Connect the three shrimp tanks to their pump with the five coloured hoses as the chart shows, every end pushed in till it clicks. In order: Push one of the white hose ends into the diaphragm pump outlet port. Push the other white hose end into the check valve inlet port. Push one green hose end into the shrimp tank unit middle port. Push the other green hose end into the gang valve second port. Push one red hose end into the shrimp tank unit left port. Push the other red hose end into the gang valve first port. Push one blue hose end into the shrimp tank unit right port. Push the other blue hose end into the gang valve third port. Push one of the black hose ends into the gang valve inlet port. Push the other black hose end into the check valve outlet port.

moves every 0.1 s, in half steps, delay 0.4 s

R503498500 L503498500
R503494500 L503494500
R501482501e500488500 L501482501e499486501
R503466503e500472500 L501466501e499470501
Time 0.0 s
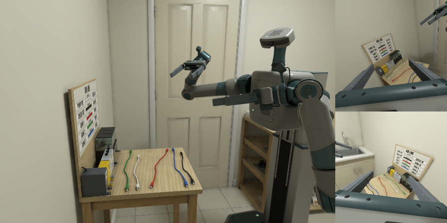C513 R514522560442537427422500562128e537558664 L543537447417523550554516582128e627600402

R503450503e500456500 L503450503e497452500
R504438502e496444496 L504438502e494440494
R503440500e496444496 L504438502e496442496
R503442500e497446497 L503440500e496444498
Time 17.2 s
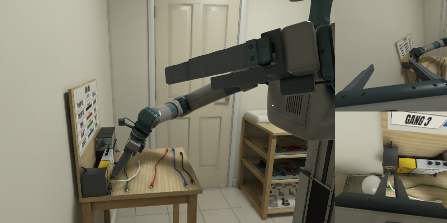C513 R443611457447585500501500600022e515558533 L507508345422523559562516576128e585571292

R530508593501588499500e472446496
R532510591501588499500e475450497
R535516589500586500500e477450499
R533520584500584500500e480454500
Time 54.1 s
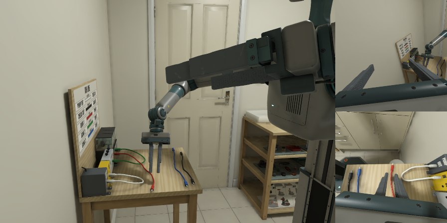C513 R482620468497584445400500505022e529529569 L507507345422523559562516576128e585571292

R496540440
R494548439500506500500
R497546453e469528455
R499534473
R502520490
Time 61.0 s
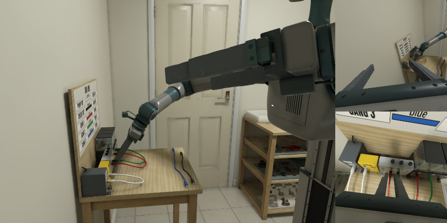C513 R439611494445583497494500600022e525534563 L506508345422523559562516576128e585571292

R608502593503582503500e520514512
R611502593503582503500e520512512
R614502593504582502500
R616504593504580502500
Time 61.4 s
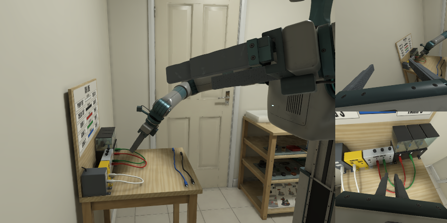C513 R457609509447583519535501594022e532536569 L507507345422523559562516576128e585571292

R617508591504580502500
R614516588503580500500
R611524582503578500500
R600532573504566499500e528508518
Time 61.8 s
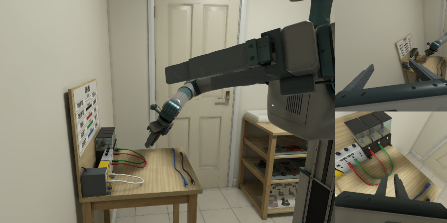C513 R473609523459582540571501571022e535537571 L507508345422523559562516576128e585571292

R586534562504550499500e528506518
R567532550501530499500
R550526535501516499500
R535518525
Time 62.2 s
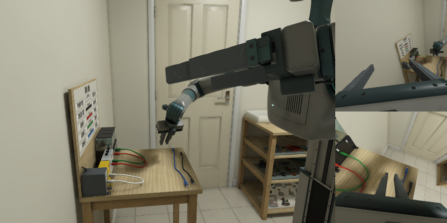C513 R493612538481581556595501531022e541540575 L507508345422523559562516576128e585571292

R522512515
R513506507
R506502503
R504500502
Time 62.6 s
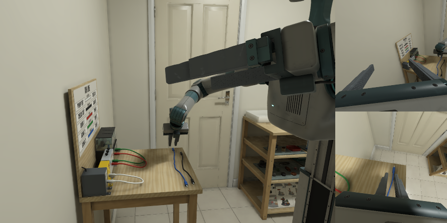C513 R504618546492580559599500513022e547541579 L507507345422523559562516576128e585571292

hold
hold
hold
R500510517
R498524535500502500500
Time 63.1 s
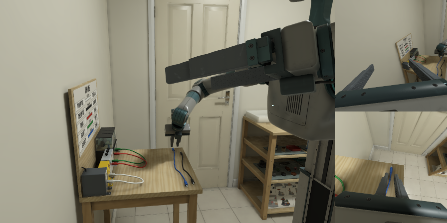C513 R506619548493580560599500513022e549541580 L507508345422523559562516576128e585571292

R497540549
R497550549499502501500
R496546537
R499534523
R500520508
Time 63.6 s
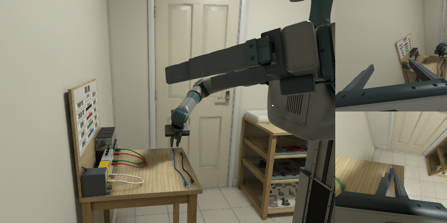C513 R505621550493580560599499512022e550540581 L507508345422523559562516576128e585571292

hold
hold
R501500499500500500500
hold
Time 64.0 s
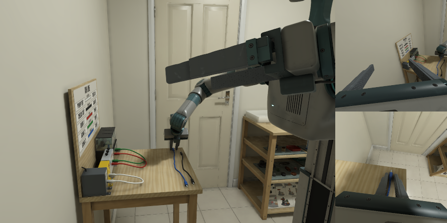C513 R505630558493580559599500511022e553541582 L507507346422523559562516576128e585571292

hold
R501500499500500500478
hold
R503500500
hold
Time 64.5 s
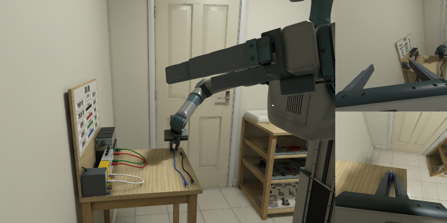C513 R505630558493580560599500511022e553541582 L507508345422523559562516576128e585571292

R503498500
R499486501
R492470500500498500500
R467446501500486500500
R443430499500472500500
R421422498500450500500
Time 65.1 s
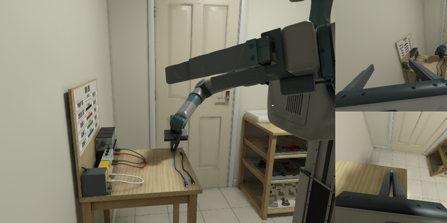C513 R504630558493580560599500512011e553541582 L507508345422523559562516576128e585571292

R407426495500434500500
R394442493499424501500e516454520
R386462490499420501500e515456519
R381480489500418503500
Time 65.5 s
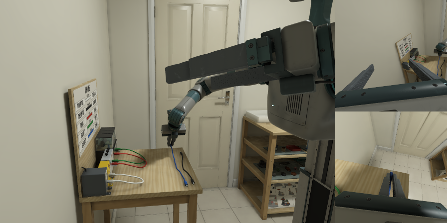C513 R496619558485580558596499526011e553536584 L507507345422523559562516576128e585571292

R380494487500416503500
R379502486500416503500
R380504484499418501500
R383506484499418501500
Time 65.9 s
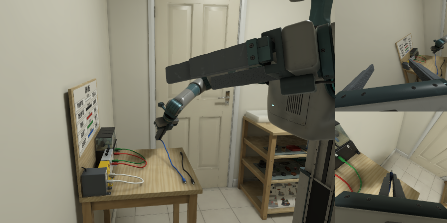C513 R479612556463580547578499562011e555530586 L507507345422523559562516576128e585571292

R387506483499420501500
R394510485499426501500
R404514486499436501500e455502476
R422524494500454503500e451508472
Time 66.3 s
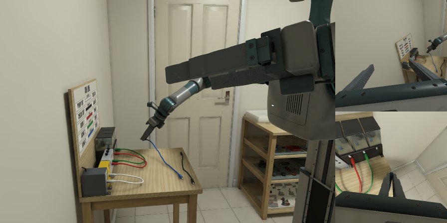C513 R457612554446581523539499592011e556527588 L507507345422523559562516576128e585571292

R442532497500472503500
R459530500500486503500
R469520496
R479508498
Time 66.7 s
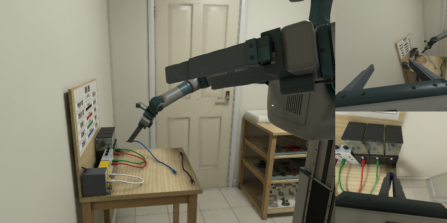C513 R439615551441581498496500600011e552527585 L507507346422523559562516576128e585571292

R489502497
R494498500
hold
hold
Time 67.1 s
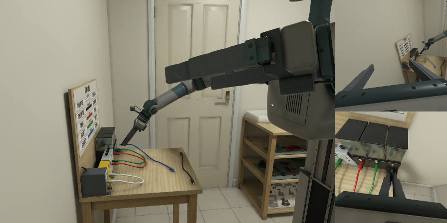C513 R431620551441580492487500599011e544530580 L507507346422523559562516576128e585571292

hold
hold
hold
R500498497
R496498496
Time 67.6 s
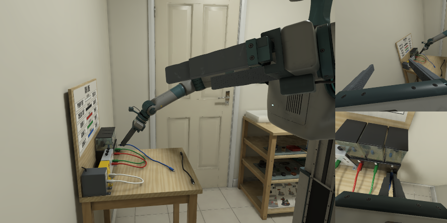C513 R430620551440580492487500599011e544530580 L507507346422523559562516576128e585571292

R490498496
R487498495
R482498495
R475496497
R465498495498500504500
R455500493498500507500
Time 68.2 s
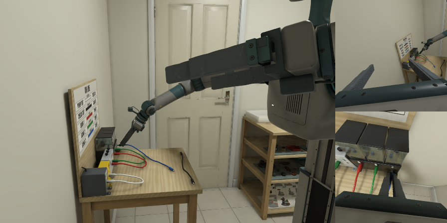C513 R429620550441580492487500599011e543530579 L507507346422523559562516576128e585571292

R456500495
R463500496
R482498498500502506500
R494498500501502504500
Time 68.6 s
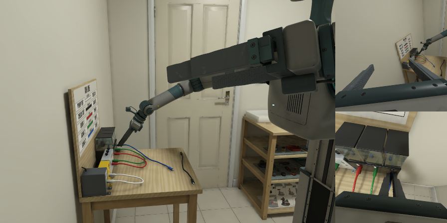C513 R426620550441581492487500599011e540531577 L507507346422523559563516576128e585571292

R503498500500500503500
R508496500
R510496499499500501500
hold
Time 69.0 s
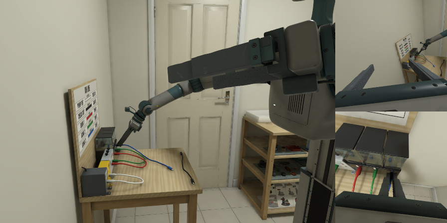C513 R425620550441580492487500599011e539532576 L507507345422523559562516576128e585571292

hold
R507496496500500500500
hold
hold
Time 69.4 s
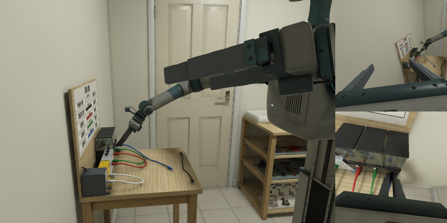C513 R425620550441580492487500599011e540531577 L506508345422523558562516577128e585571292

R506496497500500500511
R504494499
R510484499
R514470500500498500500
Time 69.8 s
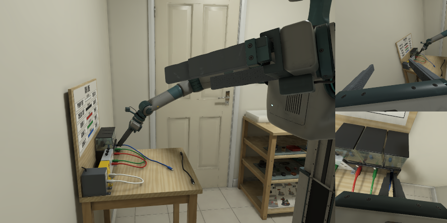C513 R425620550440580493488500599011e540531577 L506507346422523558562516577128e585571292

R528452498500490500500
R544438491500478500500e537454533
R559444477500460500500e537454533
R566464462499444499500
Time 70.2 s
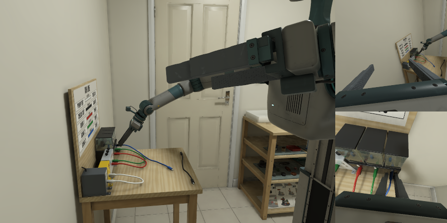C513 R427618550441580493488500599022e542530578 L507507346422523559562516576128e585571292

R568484449499434499500
R565494446499430499500
R567498442500426500500
R572500442500422500500
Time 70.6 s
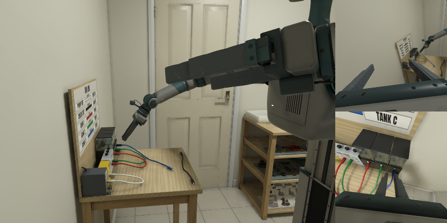C513 R435610547443580481468500595022e549523584 L507507346422523559562516576128e585571292

R579498438500418500500
R582498438500414500500
R584500440500414500500
R585500441500414500500
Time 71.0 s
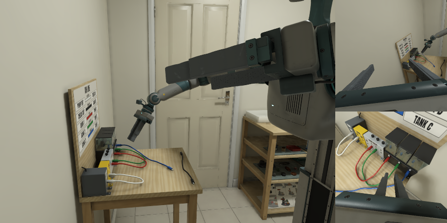C513 R445609539455581462435500576022e552523586 L506507346422523559562516576128e585571292

R585504444499414499500
R583506445500414500500e458512473
R585512450501414499500
R582516453501414499500
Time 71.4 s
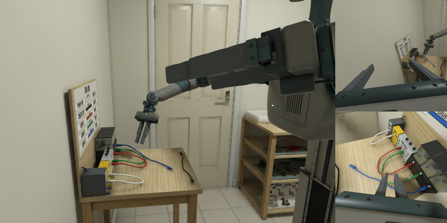C513 R459610529479581445406499535022e551525586 L507507346422523559562516576128e585571292

R580522457501418499500
R575524459500428500500
R569526462500440500500
R559526466500460500500
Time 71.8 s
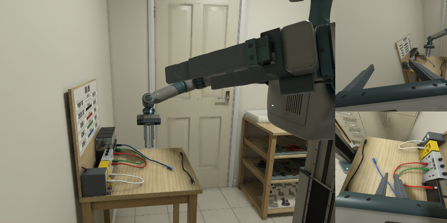C513 R474611520509581442401500484022e546528582 L506507346422523559562516576128e585571292

R547524471500476500500
R534518478
R522512488
R512504492
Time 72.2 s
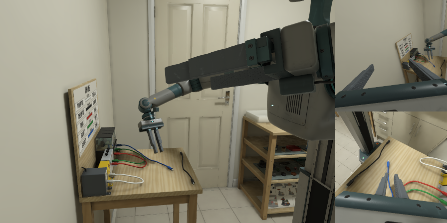C513 R487617512533581452418500443022e538532576 L506508345422523559562516576128e585571292

R506502497
hold
hold
hold
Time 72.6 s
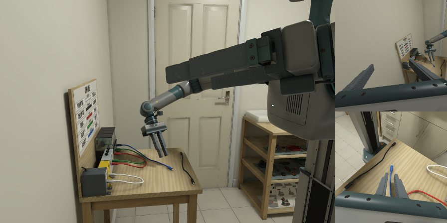C513 R492619509536581454421500439022e539533576 L507507345422523559562516576128e585571292

R513508482
R526522467
R535538453500502500500
R537546454
R529544464
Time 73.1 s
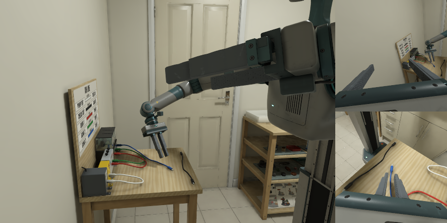C513 R492620509536581454421500439022e539533576 L507508345422523559562516576128e585571292

R518536478500502500500
R509522492
hold
hold
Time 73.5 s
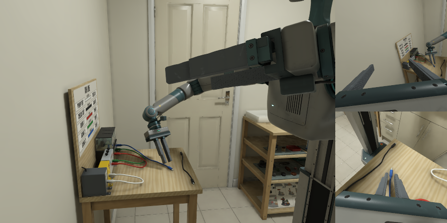C513 R497625502535581453420500440022e539536575 L507507345422523559562516576128e585571292

R503500500501500501478
hold
hold
hold
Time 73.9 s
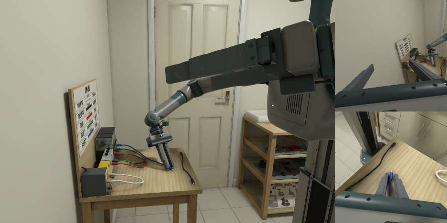C513 R499630499535581453420500440022e539539574 L507507345422523559562516576128e585571292

R501498499
R497486500e492490497
R489468500500504500500
R469448502500522500500
R452438502500544500500
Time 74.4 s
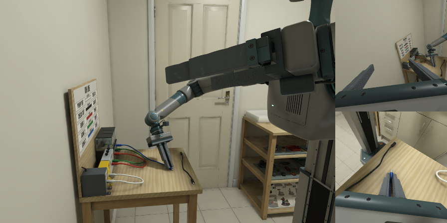C513 R499630500535581454420500440011e539538574 L507508345422523559562516576128e585571292

R439438503500564500500
R433446503497578500500
R428456505499584501500
R423466507499586501500
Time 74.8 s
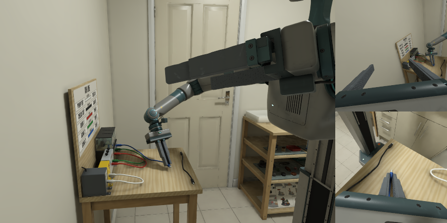C513 R494623500529582450414500450011e540534576 L506508345422523559562516576128e585571292

R421476507499586501500
R416484508499586501500
R421492509500582500500e501484504
R426496509500578500500
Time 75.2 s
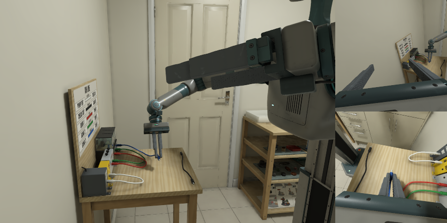C513 R481615500503582442400500496011e547530582 L507507346422523559562516576128e585571292

R430496511500574500500
R433498511499572501500e488516490
R433496511499570501500e488538484
R430498514500574500500e486560477
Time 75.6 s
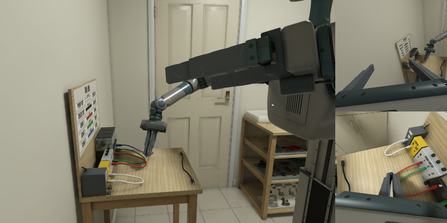C513 R467614502475582448410500545011e548527583 L507507345422523559562516576128e585571292

R429498518501580501500e480570467
R430502519501580501500
R434508521500574503500
R442522520500560503500
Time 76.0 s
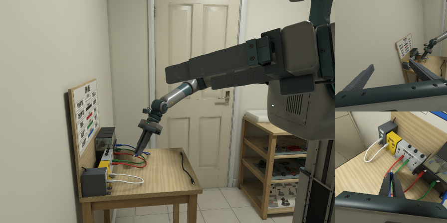C513 R457614503458582461433501574011e547529582 L507508345422523559562516576128e585571292

R451534519501544501500
R460532513501526501500
R467520506
R477508502
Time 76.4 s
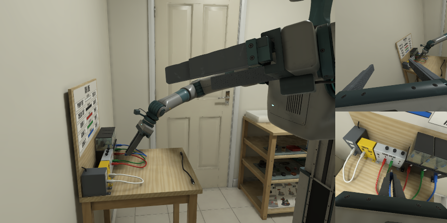C513 R444615506445582483472501596011e543540576 L507508345422523559562516576128e585571292

R486502500
hold
hold
hold
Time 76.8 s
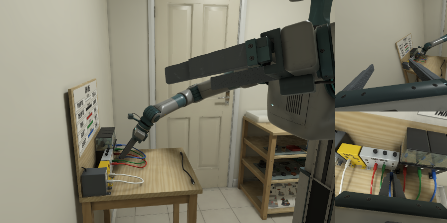C513 R437620508442581492487500599011e538546570 L506508345422523559562516576128e585571292

R497498500
R493498498
R489496497
R486496497
R482498498
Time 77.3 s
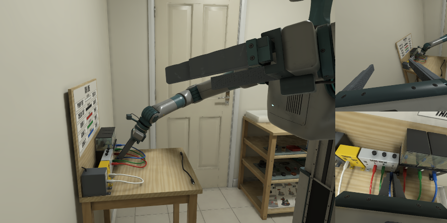C513 R435620508442581492487500599011e537547569 L507507345422523559562516576128e585571292

R476498498
R465498495498500504500
R452500493500500508500
R455500496
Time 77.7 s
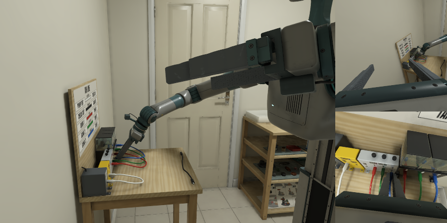C513 R433620508442581493487500599011e536547568 L507508345422523559562516576128e585571292

R459500498
R472498499498500507500
R493498501498502504500e503494506
R501496501498500504500
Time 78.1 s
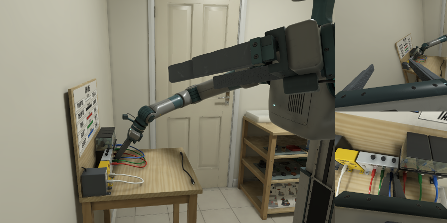C513 R432620508443582493487500599011e534548565 L508507346422523559563516576128e585571292

R508496500500500503500
R508496500
hold
hold
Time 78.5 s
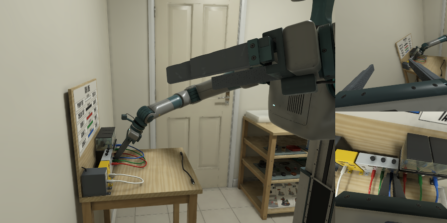C513 R430620508443582493487500599011e533547565 L506508345422523559562516577128e585571292

hold
hold
R504496499500500500511
R504494499
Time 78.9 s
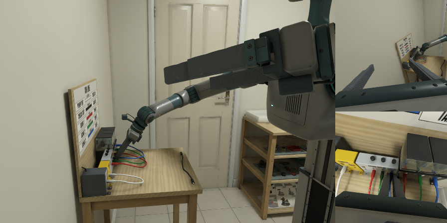C513 R430620508442581493487500599011e533547566 L506508345422523558562516577128e585571292

R506486500
R511474503
R524456505500504500500
R541442508500510500500
